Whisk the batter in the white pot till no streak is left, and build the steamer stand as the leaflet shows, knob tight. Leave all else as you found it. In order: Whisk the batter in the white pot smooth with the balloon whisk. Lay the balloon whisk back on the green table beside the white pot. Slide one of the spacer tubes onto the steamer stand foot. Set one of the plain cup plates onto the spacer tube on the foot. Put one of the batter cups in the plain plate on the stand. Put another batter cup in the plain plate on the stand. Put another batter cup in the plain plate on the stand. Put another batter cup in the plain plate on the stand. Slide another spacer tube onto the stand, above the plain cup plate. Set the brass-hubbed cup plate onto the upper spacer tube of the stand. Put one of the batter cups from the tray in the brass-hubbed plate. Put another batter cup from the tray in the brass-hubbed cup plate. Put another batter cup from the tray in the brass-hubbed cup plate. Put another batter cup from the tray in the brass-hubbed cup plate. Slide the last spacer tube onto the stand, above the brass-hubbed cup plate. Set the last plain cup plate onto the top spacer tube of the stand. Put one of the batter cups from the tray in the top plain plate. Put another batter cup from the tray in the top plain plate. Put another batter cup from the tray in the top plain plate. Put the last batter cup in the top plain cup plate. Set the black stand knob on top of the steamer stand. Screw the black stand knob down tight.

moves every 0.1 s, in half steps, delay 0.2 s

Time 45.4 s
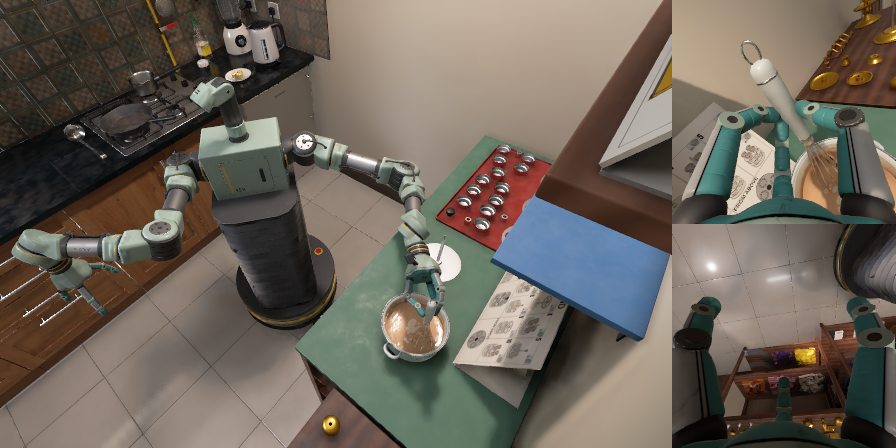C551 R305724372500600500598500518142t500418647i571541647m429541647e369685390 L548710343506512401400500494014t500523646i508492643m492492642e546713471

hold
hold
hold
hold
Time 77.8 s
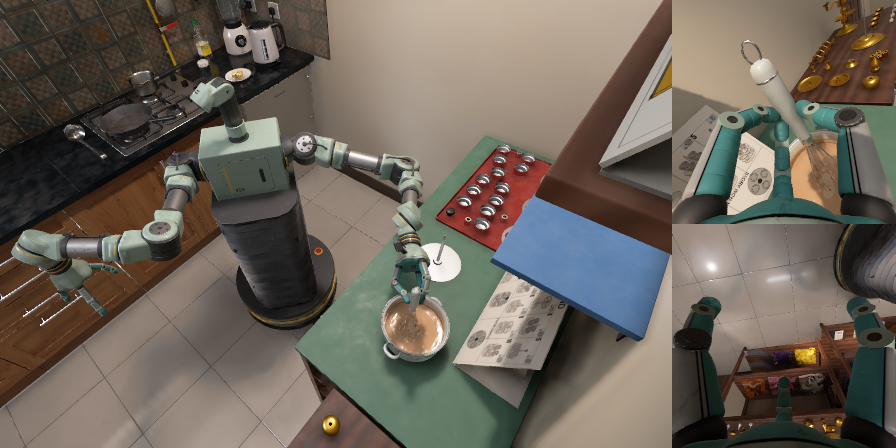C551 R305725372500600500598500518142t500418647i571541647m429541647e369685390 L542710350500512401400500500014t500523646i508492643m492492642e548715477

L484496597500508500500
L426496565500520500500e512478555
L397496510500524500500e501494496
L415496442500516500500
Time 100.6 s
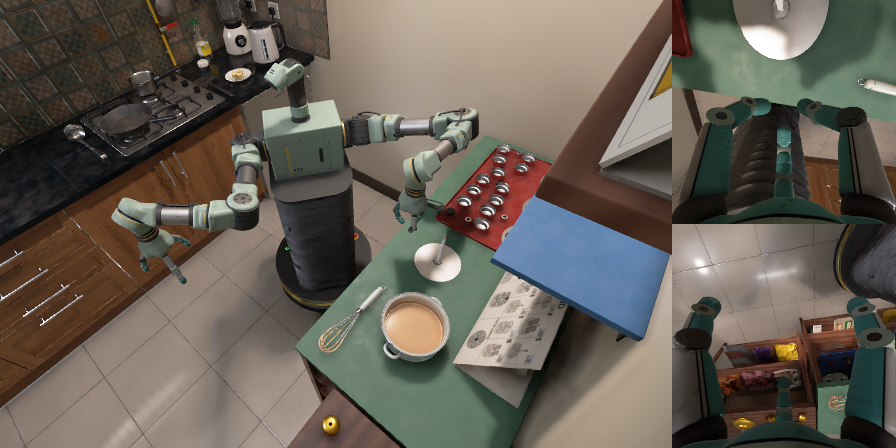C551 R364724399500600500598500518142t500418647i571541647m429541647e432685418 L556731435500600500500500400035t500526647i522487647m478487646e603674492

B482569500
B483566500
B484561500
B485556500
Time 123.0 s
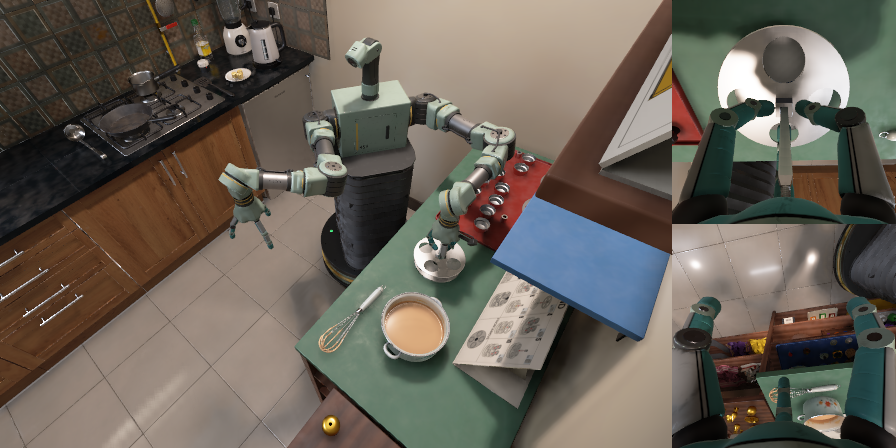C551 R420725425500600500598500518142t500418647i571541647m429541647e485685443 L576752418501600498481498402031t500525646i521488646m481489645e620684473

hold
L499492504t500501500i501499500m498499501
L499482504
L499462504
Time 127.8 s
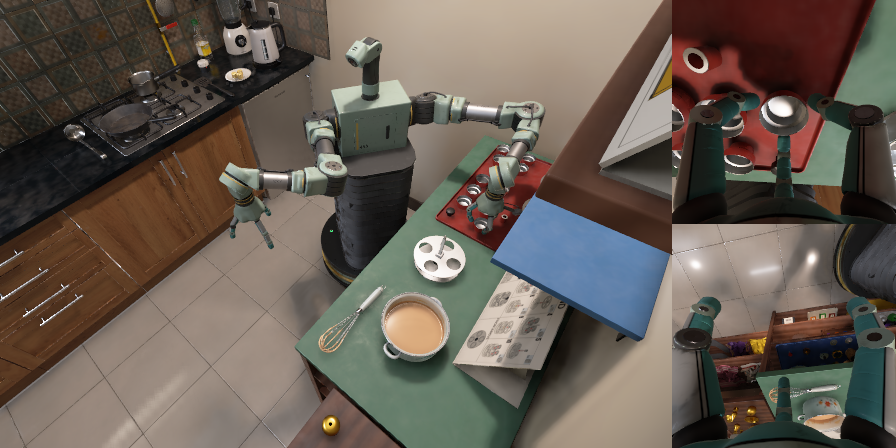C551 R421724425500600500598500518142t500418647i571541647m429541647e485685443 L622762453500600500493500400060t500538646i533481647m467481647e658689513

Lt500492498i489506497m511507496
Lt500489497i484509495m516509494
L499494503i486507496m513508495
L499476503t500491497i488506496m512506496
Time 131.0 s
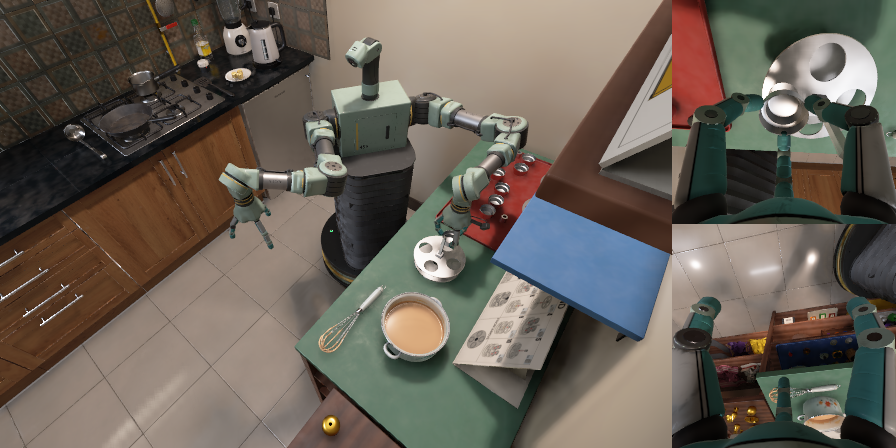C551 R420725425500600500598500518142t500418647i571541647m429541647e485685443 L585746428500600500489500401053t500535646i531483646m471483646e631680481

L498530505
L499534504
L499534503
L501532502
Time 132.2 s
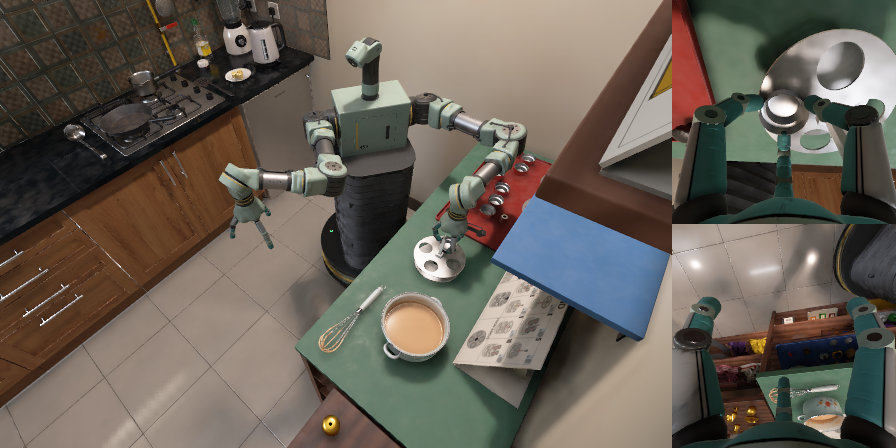C551 R420725425500600500598500518142t500418647i571541647m429541647e485685443 L584755428500600500489500401053t500535646i531483646m471483646e631686480

Lt500502500i501499500m499499500
Lt500503500i502499500m498499500
Lt500503500i503498500m497498500
Li502499500
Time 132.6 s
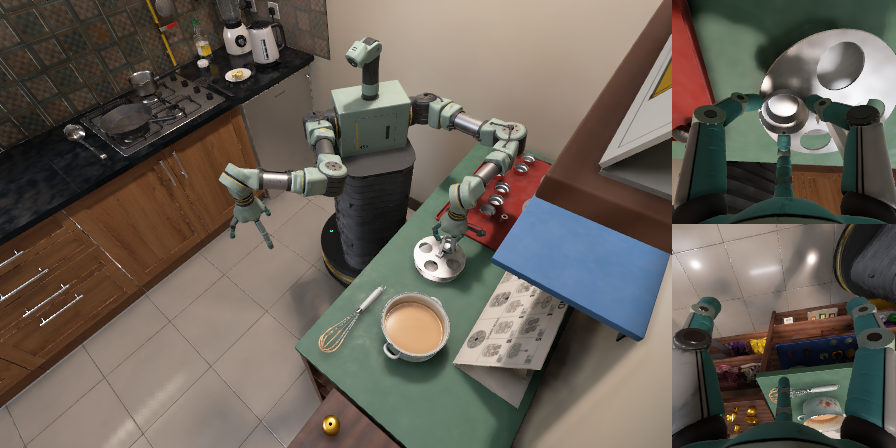C551 R420725425500600500598500518142t500418647i571541647m429541647e485685443 L584755428500600500489500401056t500537646i532482647m469482647e631686480

Lm497499500
Li501499500m498499500
L501492502
L501482502t500501500
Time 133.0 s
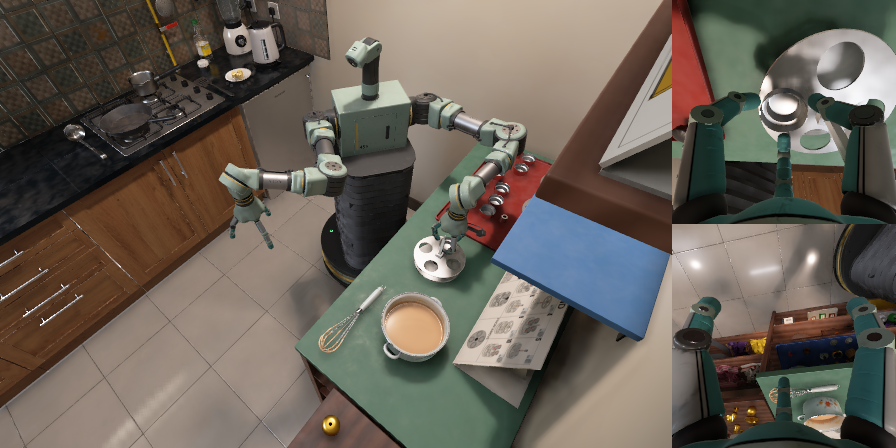C551 R420725425500600500598500518142t500418647i571541647m429541647e485685443 L584755428500600500489500401062t500539646i534481647m466481647e631686480

L501460502
L501430502
L501402502
L499378503
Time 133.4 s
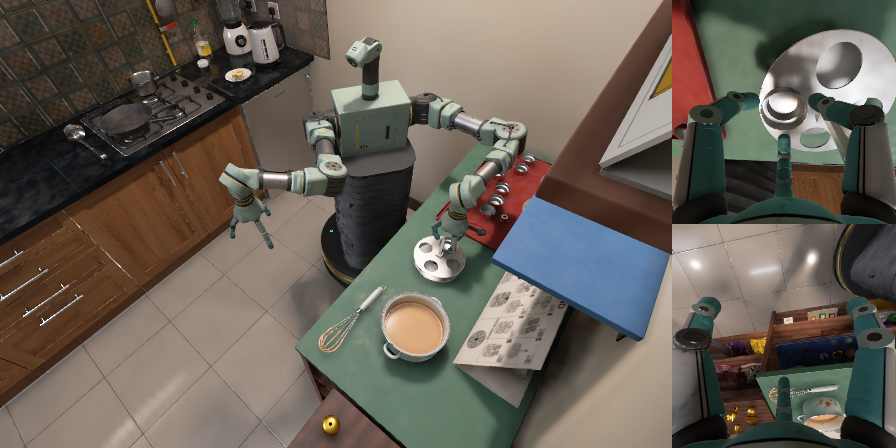C551 R420725425500600500598500518142t500418647i571541647m429541647e485685443 L585753428500600500489500401063t500540646i535480647m466480647e631683480

L501368508t500503500i503498500m497498500
L506366517
L519394542500502500500
L538440576500504500500
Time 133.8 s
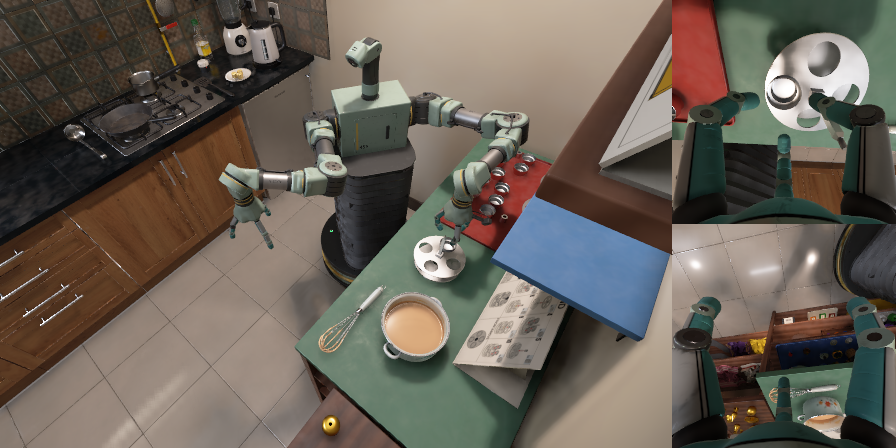C551 R420725425500600500598500518142t500418647i571541647m429541647e485685443 L585736428500600500489500401066t500541646i536480647m465480647e630672483

L554490606
L564526624500506500500
L566544629501506502500
L564554630501506502500
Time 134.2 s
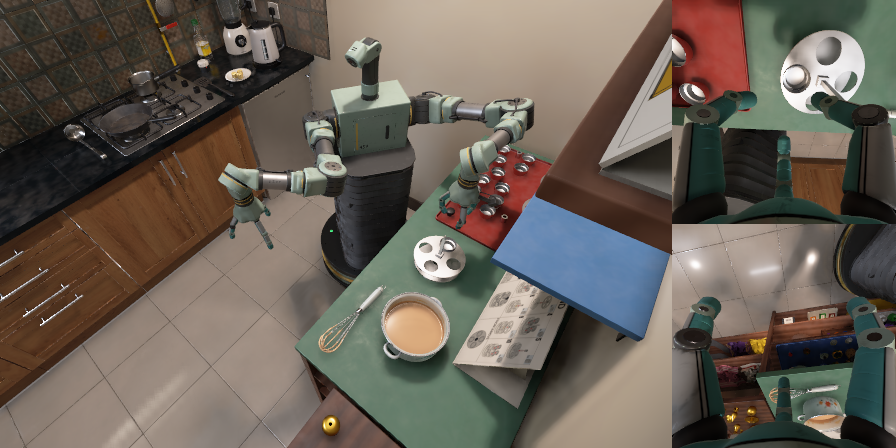C551 R420725425500600500598500518142t500418647i571541647m429541647e485685443 L590727438500600500488500401069t500543646i537479646m463479646e639669493

L562560629500506500500
L562564629500506500500
L559566627
L561566627502506499500e564550613
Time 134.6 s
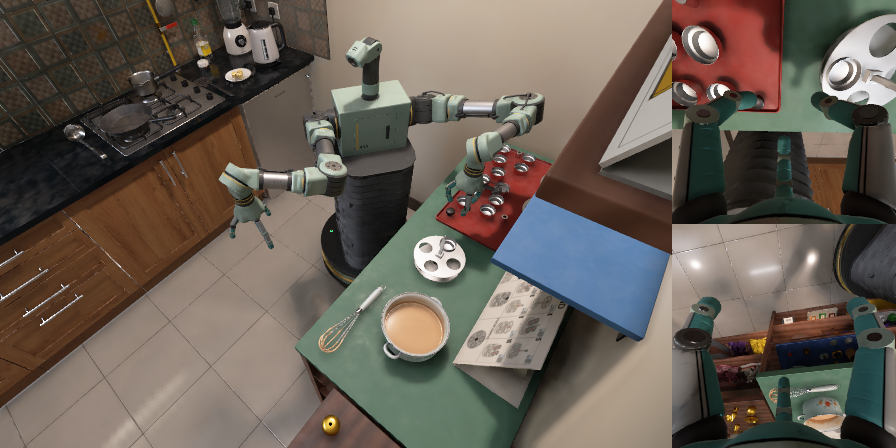C551 R421724425500600500598500518142t500418647i571541647m429541647e485685443 L600735457500600499485499401069t500543646i537479646m463479646e653676508

L556564620e552546609
L550556607500504500500
L536544583500504500500
L521526552
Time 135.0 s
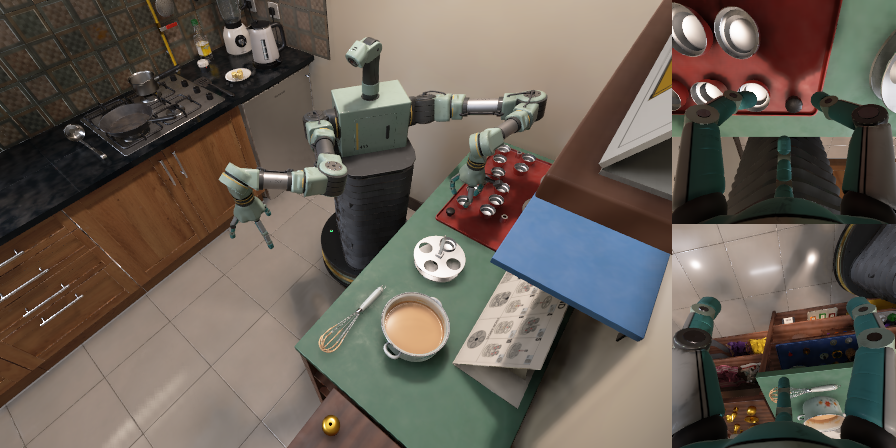C551 R421724425500600500598500518142t500418647i571541647m429541647e485685443 L609745475500600500482500402069t500543646i537479646m463479646e662683525

L510512526
hold
hold
hold
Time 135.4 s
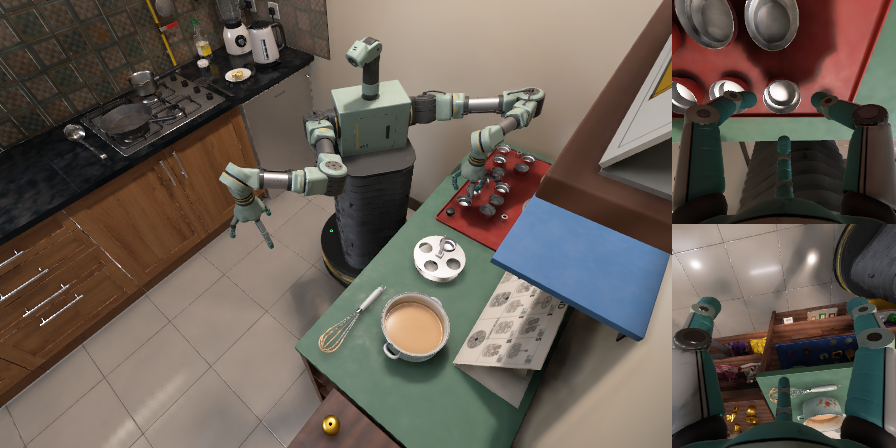C551 R421724425500600500598500518142t500418647i571541647m429541647e485685443 L613750484500600499480499402069t500543646i537479646m463479646e664686532

hold
L501526502
L502552499
L503570501
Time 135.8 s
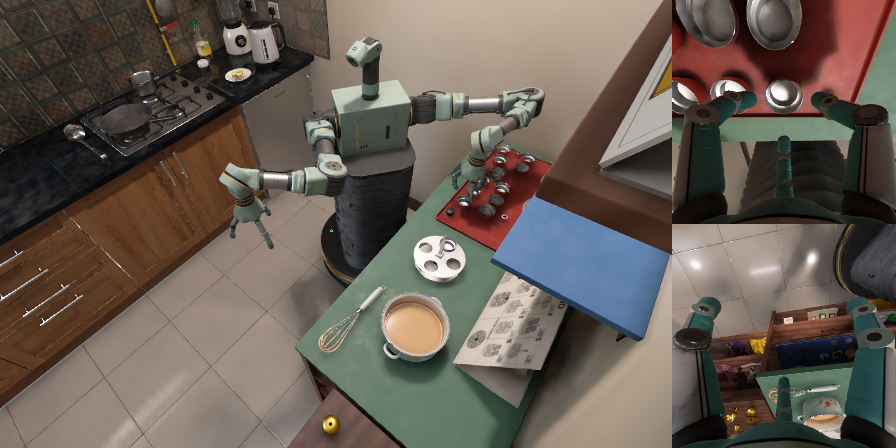C551 R421724425500600500598500518142t500418647i571541647m429541647e485685443 L613750484500600500480500402069t500543646i537479646m463479646e664686532

L501566502
L501546502
hold
hold
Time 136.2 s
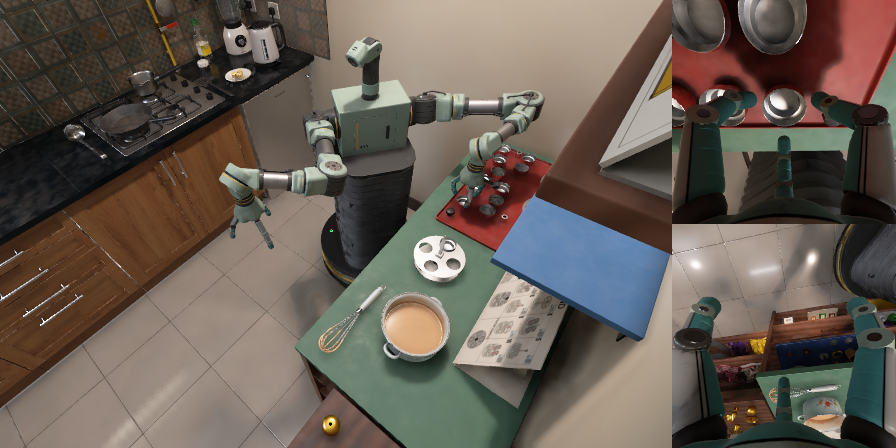C551 R421724425500600500598500518142t500418647i571541647m429541647e485685443 L613759484500600500480500402069t500543646i537479646m463479646e665691531

Lt500496500i496502500m504502500
hold
Lt500495500i496502500m504502500
Lt500496500i496502500m504502500
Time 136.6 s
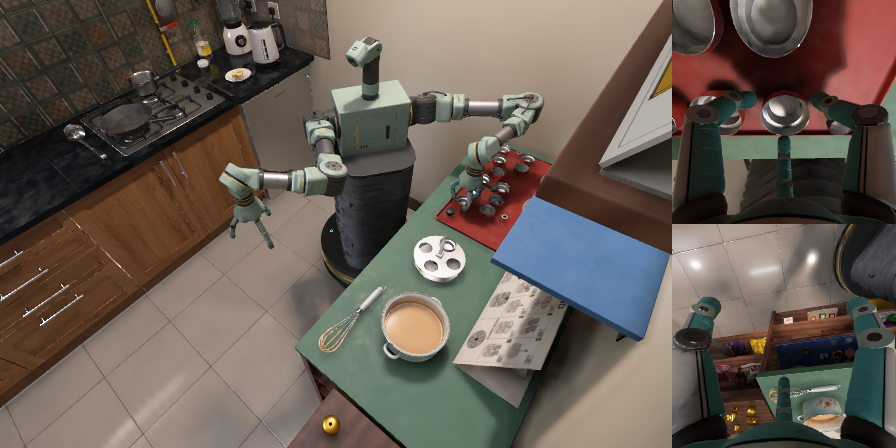C551 R421724425500600500598500518142t500418647i571541647m429541647e485685443 L613762484500600500480500402066t500541646i536479647m464480647e665691531

Lt500496500i496502500m504502500
Lt500499500i499501500m501501500
Lt500494499i492505498m508505498
Lt500487496i483510494m517510494
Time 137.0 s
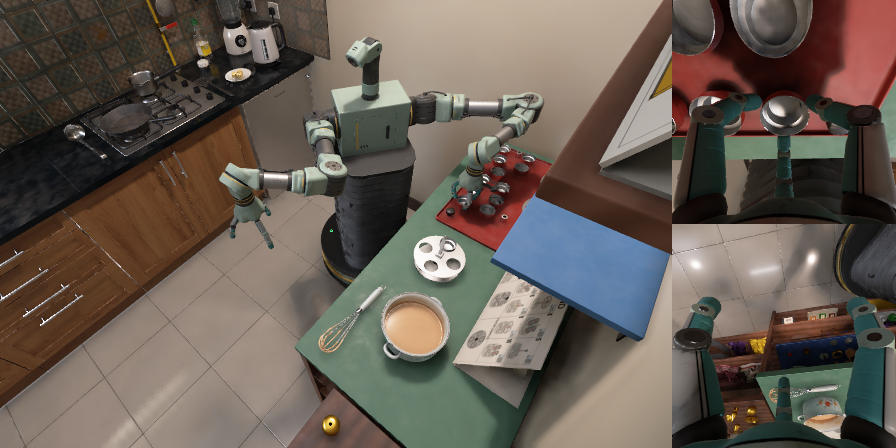C551 R421724425500600500598500518142t500418647i571541647m429541647e485685443 L613762484500600500480500402056t500536646i531482647m469482647e665691531

L498494501t500483495i479512492m521512492
L498476501t500485495i483510493m518510493
L498454501t500488497i485509495m515509495
L495426498t500489497i487508496m514508496
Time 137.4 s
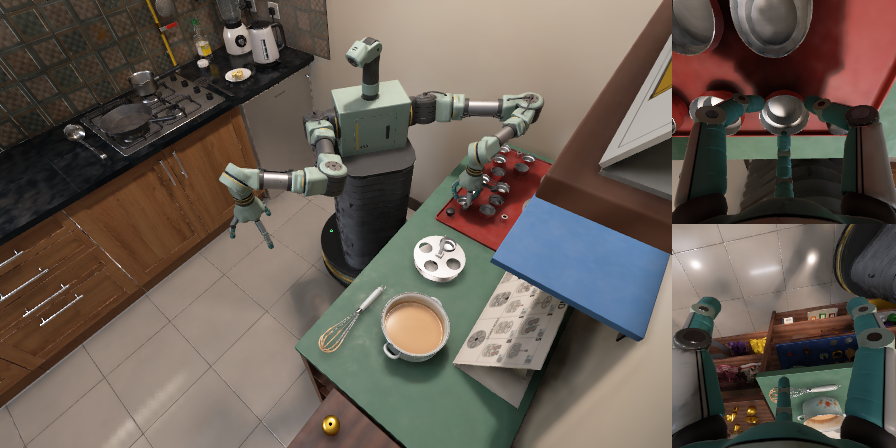C551 R421724425500600500598500518142t500418647i571541647m429541647e485685443 L613761484500600500480500402052t500534646i529483646m471483646e665691531

L488408490502498499500t500490497i488507496m512508496
L469404467502494499500t500491497i489506496m511507496e480444452
L447410443502492499500t500491498i490506497
L428422420500488500500t500492498m510506497
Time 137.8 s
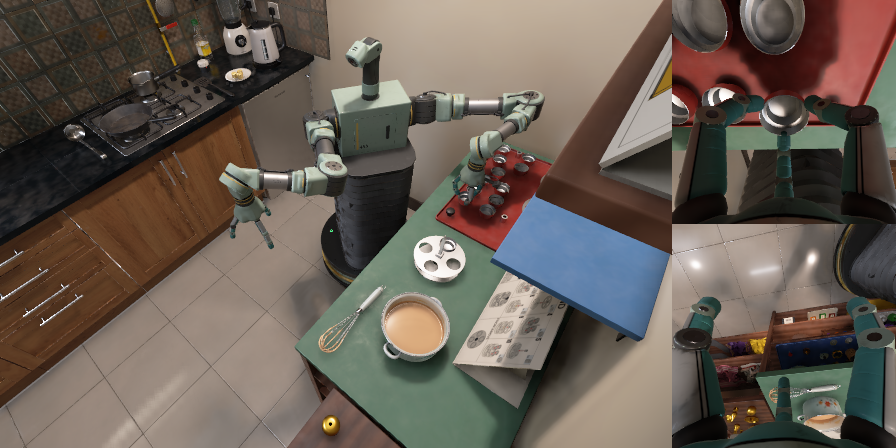C551 R421724425500600500598500518142t500418647i571541647m429541647e485685443 L613752483500600500481500402052t500535646i529483646m470483646e664686530

L415432406500486500500
L408438399500486500500t500491498
L407442396500486500500
L407444396500486500500
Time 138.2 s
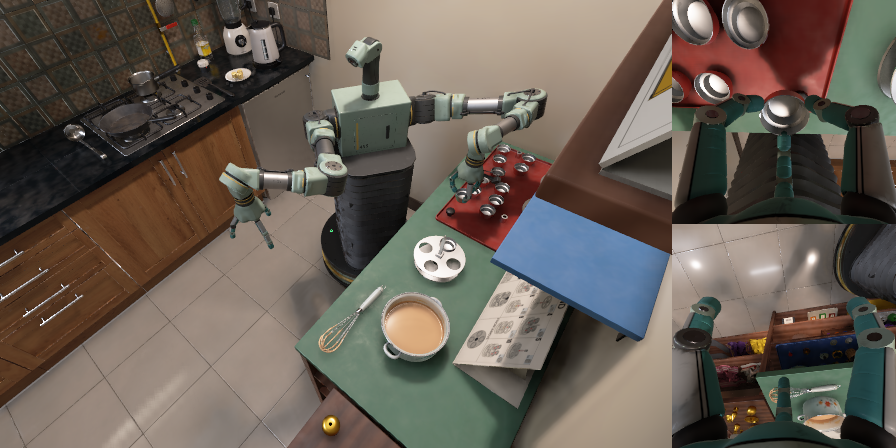C551 R421725425500600500598500518142t500418647i571541647m429541647e485685443 L603740471500600500487500401052t500535646i529483646m470483646e656677513

L406446394498486501500
L406448394498486501500i491505497
L406450394498486501500t500492497m509506497
L406450394498486501500t500492498i492505498
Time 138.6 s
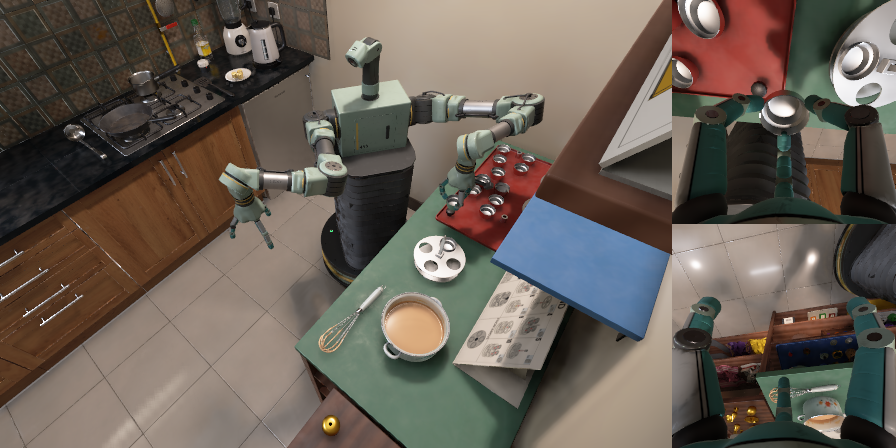C551 R420725425500600500598500518142t500418647i571541647m429541647e485685443 L589732455500600501494501400052t500535646i529483646m470483646e643671496

L406452394500486500500
L408458393498486501500t500491498i491506497m510506497
L414472399498486501500
L434514424
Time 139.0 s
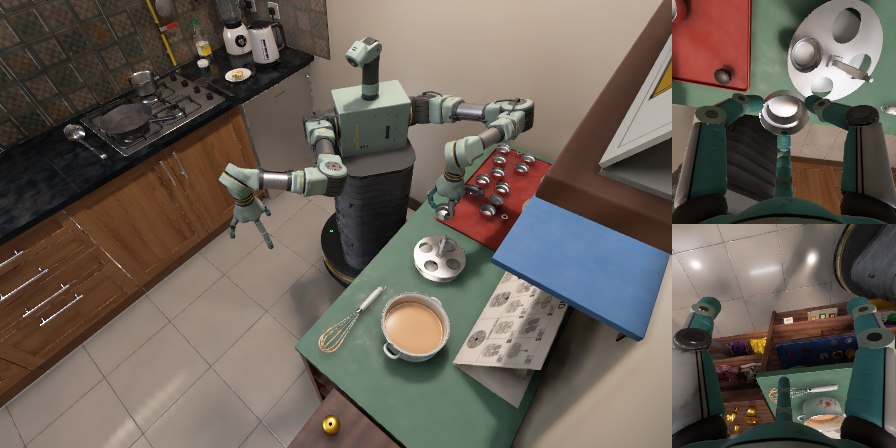C551 R420725425500600500598500518142t500418647i571541647m429541647e485685443 L576725439500600501501501400053t500535646i530483646m470483646e627667483

L459558453
L482594479
L495610493
L500606500
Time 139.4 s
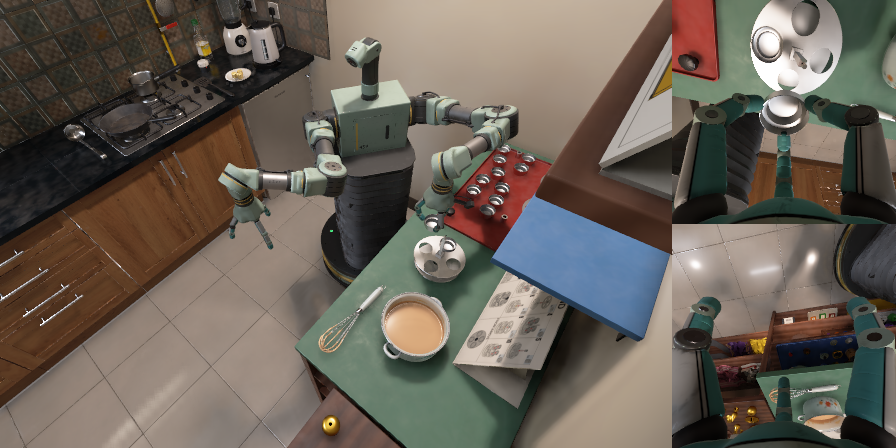C551 R420725425500600500598500518142t500418647i571541647m429541647e485685443 L566728427500600501506501400053t500535646i530483646m470483646e617670475

L501592504
L499562504
hold
hold
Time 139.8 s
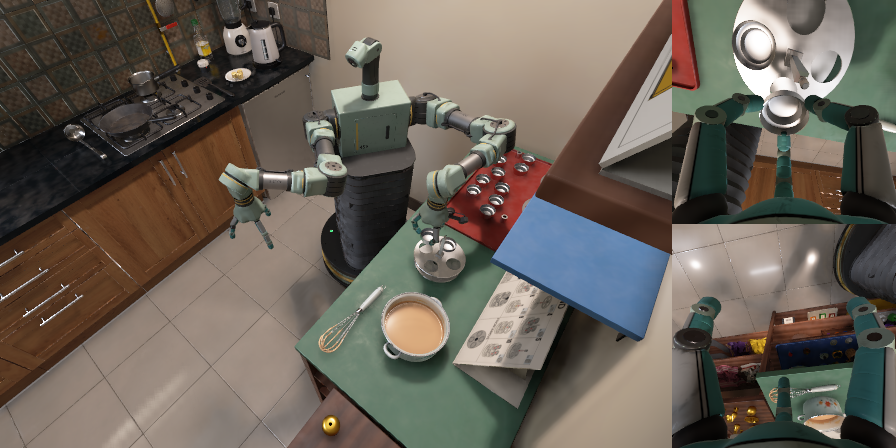C551 R420725425500600500598500518142t500418647i571541647m429541647e485685443 L565743427500600500506500400053t500535646i530483646m470483646e618679473

Lt500492498m509506498
hold
L501498502
hold
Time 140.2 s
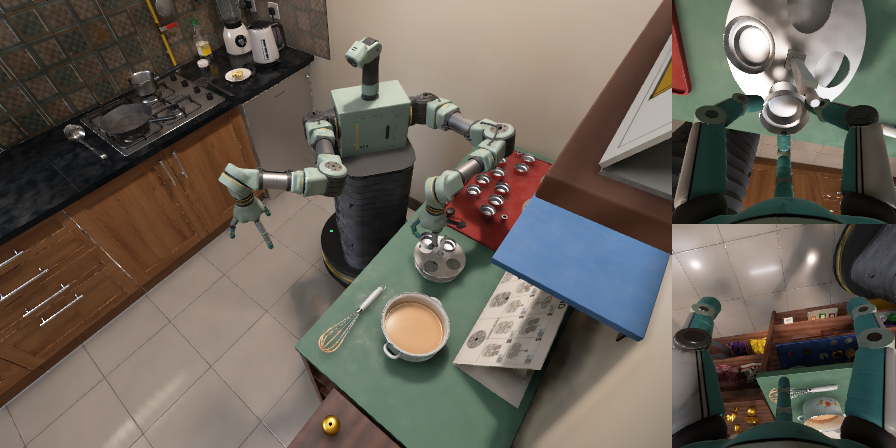C551 R420725425500600500598500518142t500418647i571541647m429541647e485685443 L565746427500600500506500400053t500535646i530483646m470483646e619680473

Li492505498m509506497
L503498501
hold
hold
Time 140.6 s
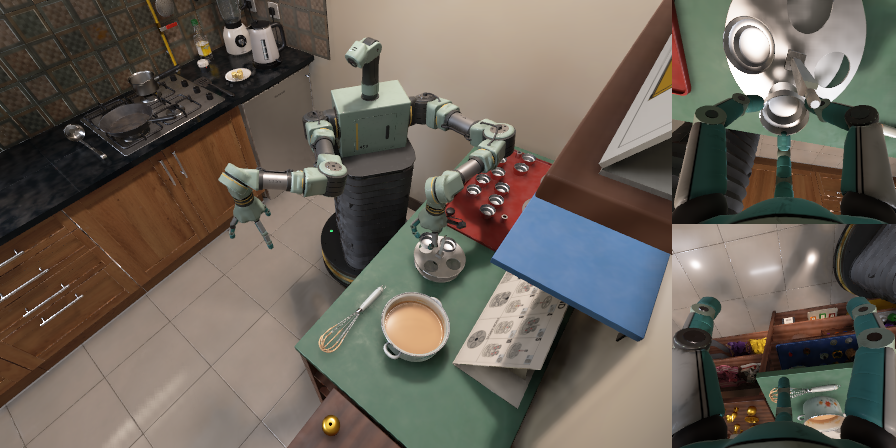C551 R420725425500600500598500518142t500418647i571541647m429541647e485685443 L565746427500600500506500400053t500535646i530483646m470483647e619680473

Lt500493498i492505498m508506497
hold
hold
L499506504
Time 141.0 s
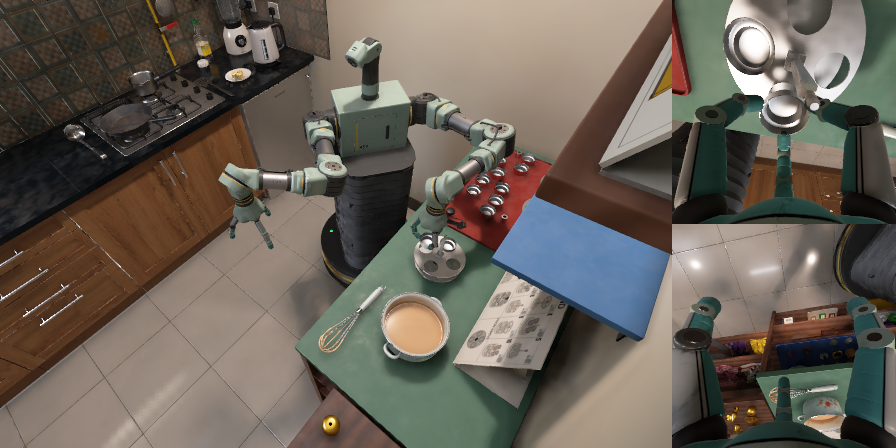C551 R420725425500600500598500518142t500418647i571541647m429541647e485685443 L565746427500600500506500400053t500535646i530483646m470483646e619680473

L500514506
L500524506
L499528504
L499532504t500492498i492506497m509506497
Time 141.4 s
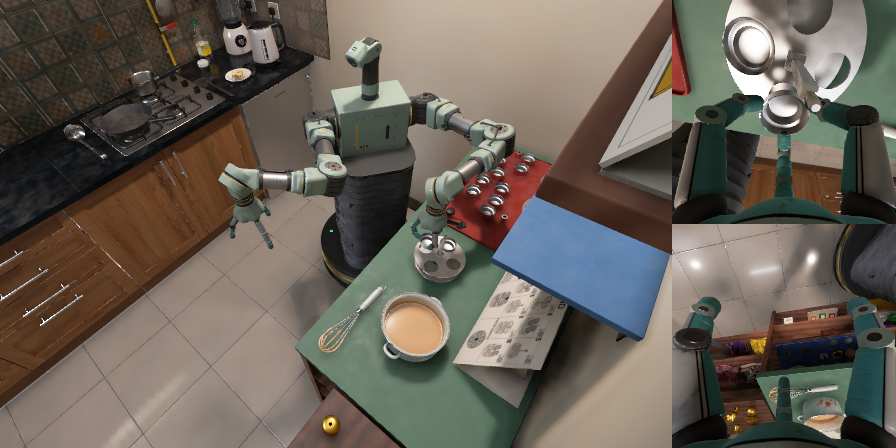C551 R420725425500600500598500518142t500418647i571541647m429541647e485685443 L565748427500600500506500400053t500535646i530483646m470483646e619682473

L501532502
L501530502
L501526502
hold
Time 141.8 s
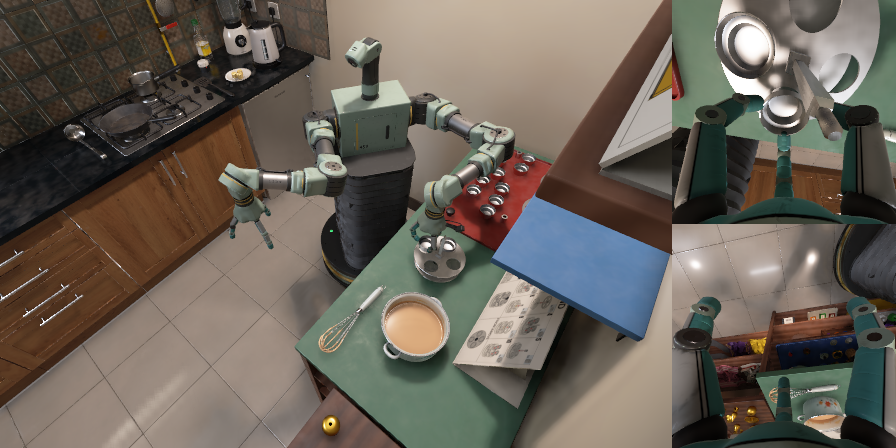C551 R420725425500600500598500518142t500418647i571541647m429541647e485685443 L565753427500600500506500400053t500535646i530483646m470483646e619685472

hold
hold
hold
hold
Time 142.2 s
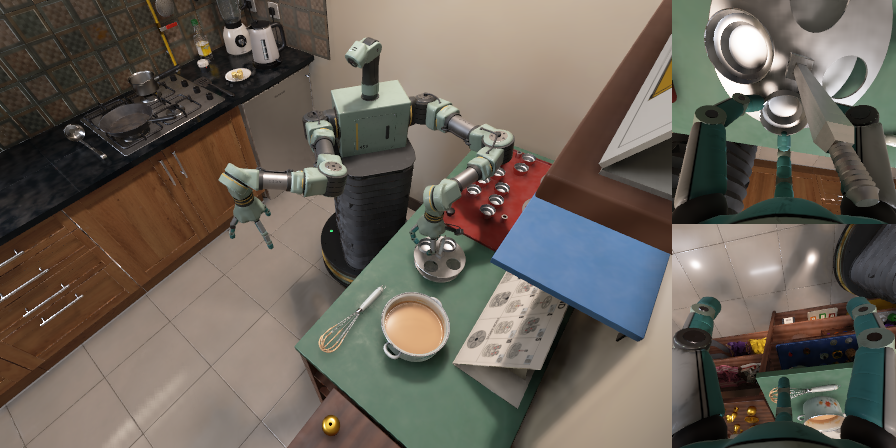C551 R420725425500600500598500518142t500418647i571541647m429541647e485685443 L565755427500600500506500400053t500535646i530483646m470483646e619686472

Lt500496499i496503499m504503499
Lt500500501i499500500m501500500
Lt500501500i501499500m499499500
Lt500502500i502499500m498499500
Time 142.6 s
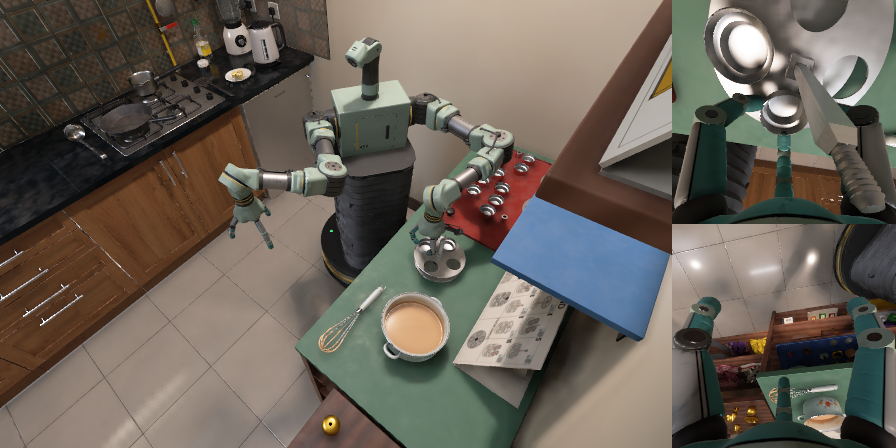C551 R420725425500600500598500518142t500418647i571541647m429541647e485685443 L565756427500600500506500400053t500535646i530483646m470483646e619686472

Lt500503499i503498500m497499500
Li502499500m498499500
Li502499500m498499500
hold
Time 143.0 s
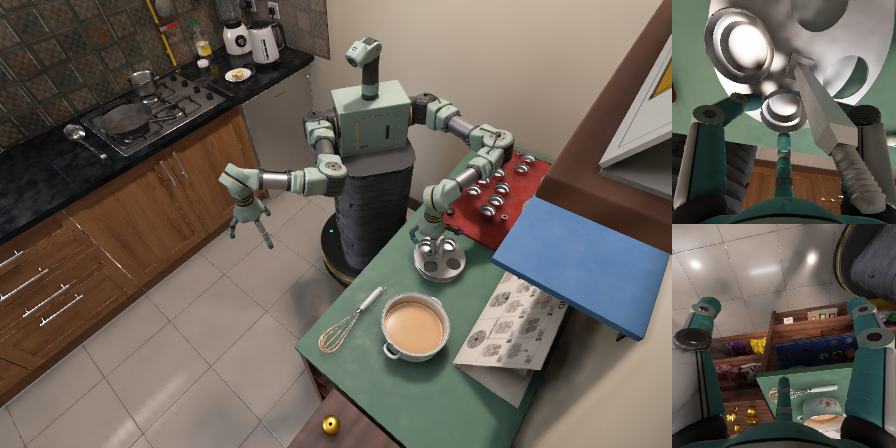C551 R420725425500600500598500518142t500418647i571541647m429541647e485685443 L565755427500600500506500400059t500538646i533482646m468482647e619686472

L501492502i501499500m499499500
L501482502m499499500
L501456502
L499424503
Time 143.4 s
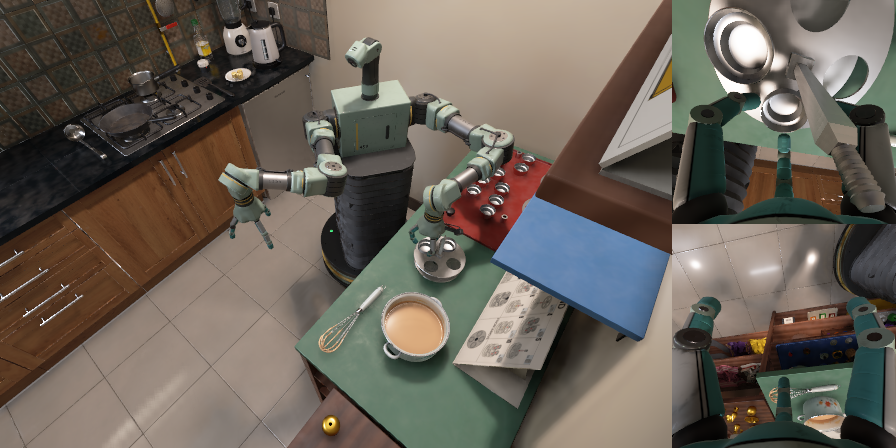C551 R420725425500600500598500518142t500418647i571541647m429541647e485685443 L565755427500600500506500400062t500539646i534481646m466481647e619686472

L499392503
L499370503
L507362508500502500500t500503500i503498500m497498500
L521364516500504500500
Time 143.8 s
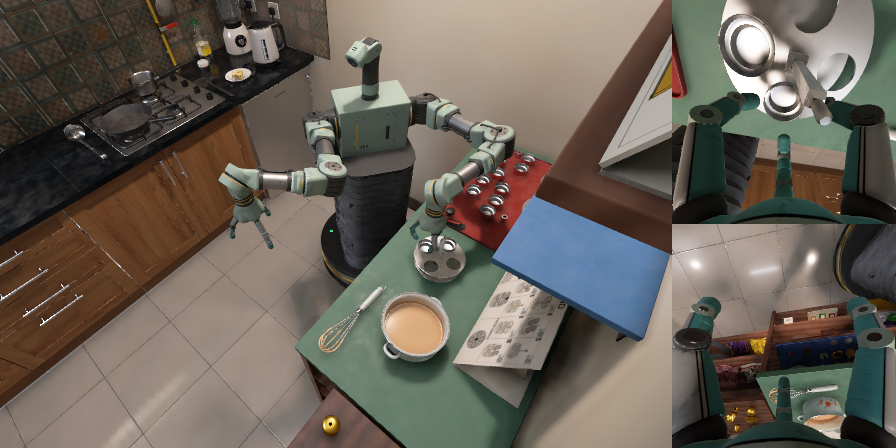C551 R420725425500600500598500518142t500418647i571541647m429541647e485685443 L565745427500600500506500400063t500539646i534481646m466480647e619678473

L547386536502512499500
L583422557502518499500
L611462577500526500500
L628496588500528500500
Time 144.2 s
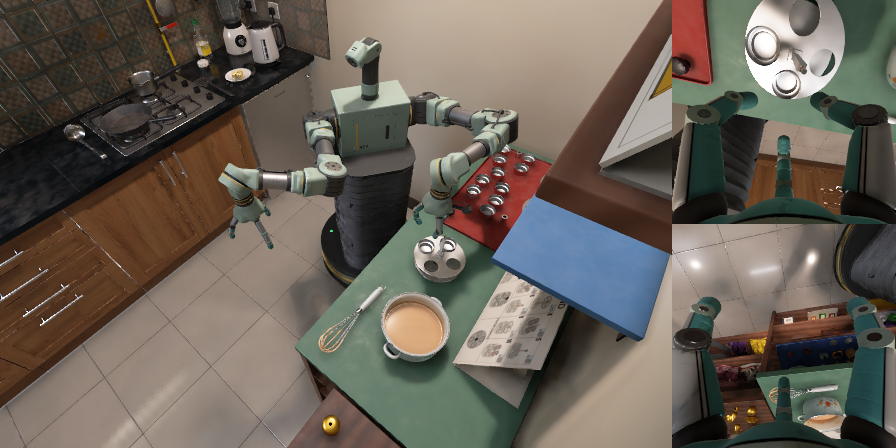C551 R420725425500600500598500518142t500418647i571541647m429541647e485685443 L569726429500600500504500400068t500542646i537479646m463479646e622666479

L633520590500528500500
L632536588500528500500
L630548587502528499500
L627556586502526499500
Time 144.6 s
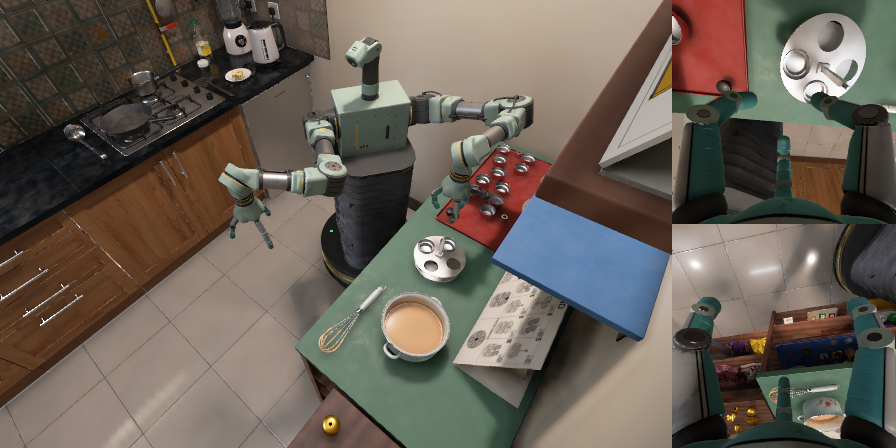C551 R420724425500600500598500518142t500418647i571541647m429541647e485685443 L587725441500600500490500401069t500542646i537479646m463478646e639667493

L624562585501526497500
L624566583500526500500
L624570583499526498500
L621574581500524500500
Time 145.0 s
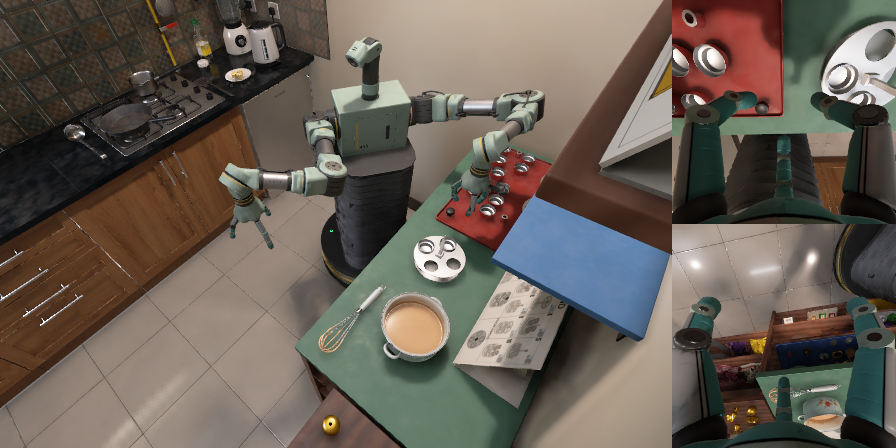C551 R420724425500600500598500518142t500418647i571541647m429541647e485685443 L606733453500600500476500403069t500542646i537479646m463478646e653674509

L613572578502522499500
L602564569502520499500
L577548553500516500500
L546530534
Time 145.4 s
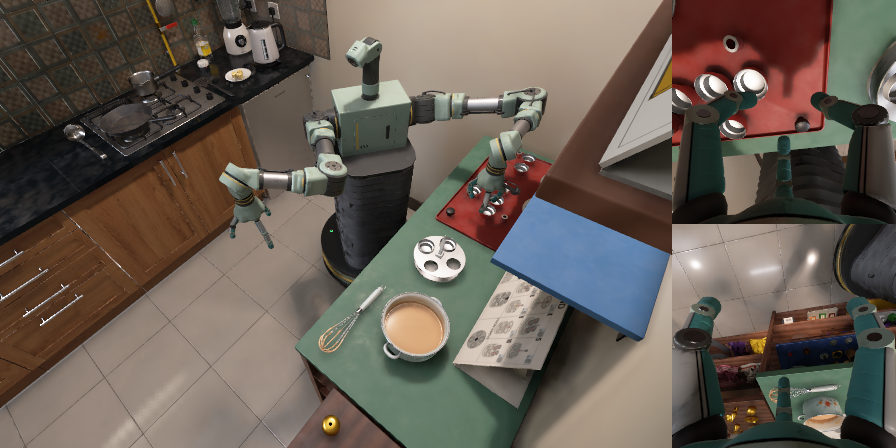C551 R421724425500600500598500518142t500418647i571541647m429541647e485685443 L624744465500600500464500407069t500542646i537479646m463478646e662683527

hold
hold
L501498502
hold
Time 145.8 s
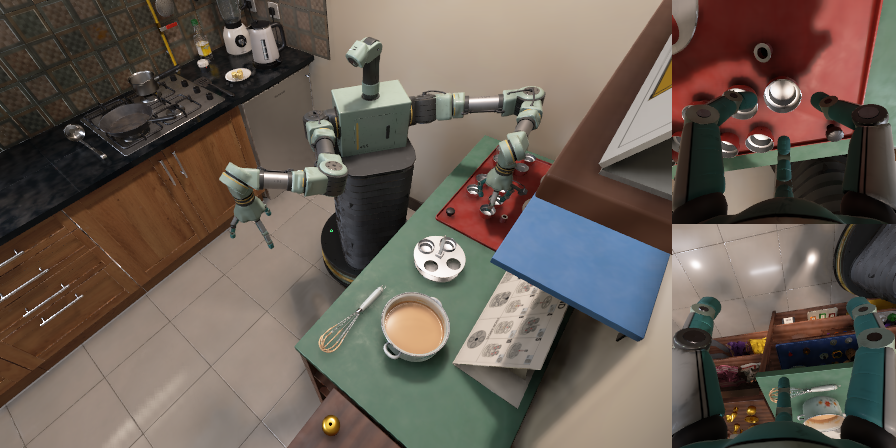C551 R421724425500600500598500518142t500418647i571541647m429541647e485685443 L632749470500600500459500409069t500542646i537479646m463478646e665686533

hold
L501526502499500498500
L500554500e500514487
L500572500e498518484
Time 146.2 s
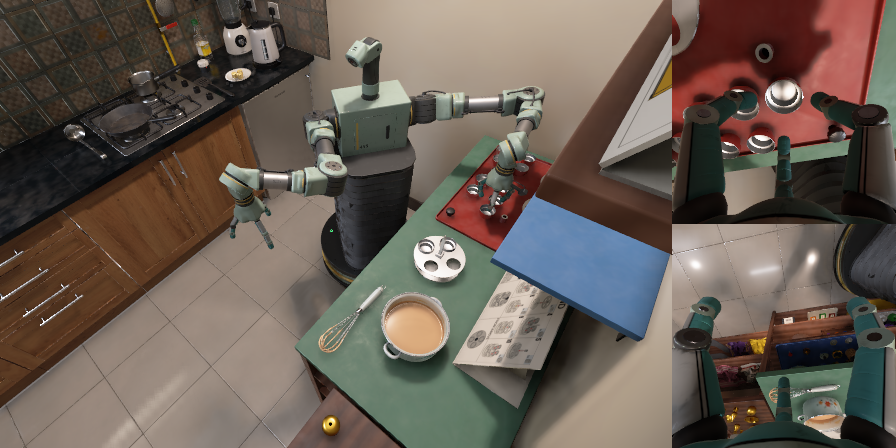C551 R421724425500600500598500518142t500418647i571541647m429541647e485685443 L632749470500600500459500409069t500542646i537479646m463478646e665686533

L500568500
L499546503
L499524503
hold
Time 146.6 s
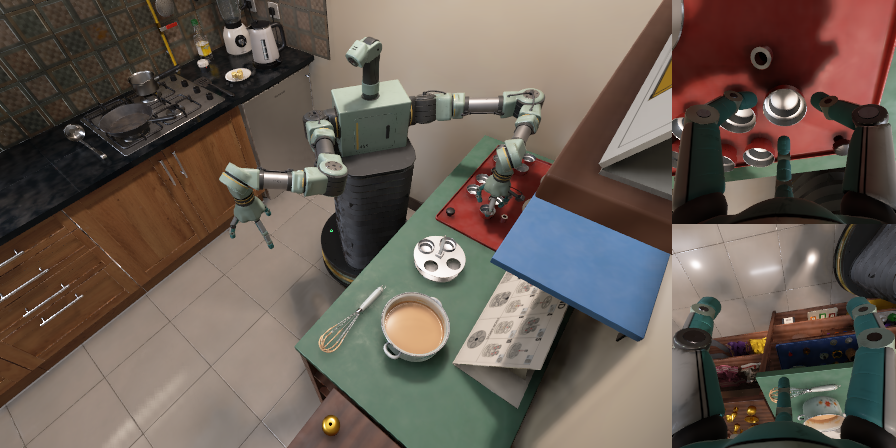C551 R421725425500600500598500518142t500418647i571541647m429541647e485685443 L633759470500600500459500409069t500542646i537479646m463478646e665689532

Lt500497500i497502500m503502500
Lt500496500i496502500m504503500
Lt500496500i496502500
Lt500496500i496502500m504502500
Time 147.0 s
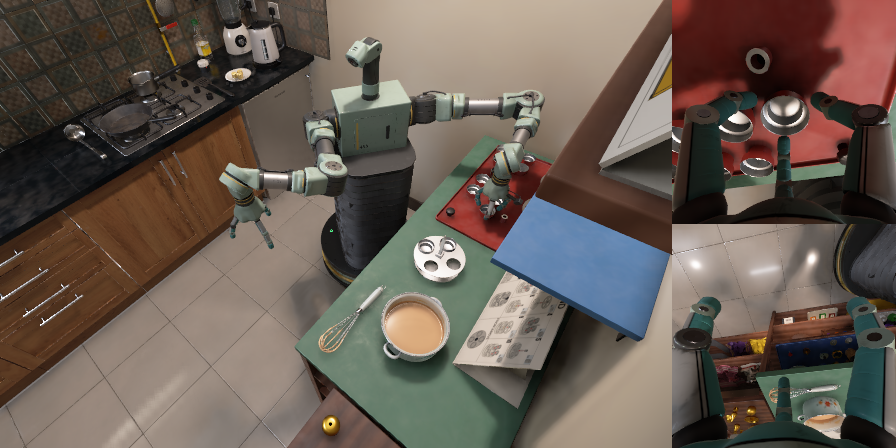C551 R421724425500600500598500518142t500418647i571541647m429541647e485685443 L633761470500600500459500409066t500541646i536480646m464479647e665689532

Lt500496500i496502500m504502500
Lt500496500i496502500m504502500
Lt500495499i493504498m507504498
Lt500488496i484509494m516510494
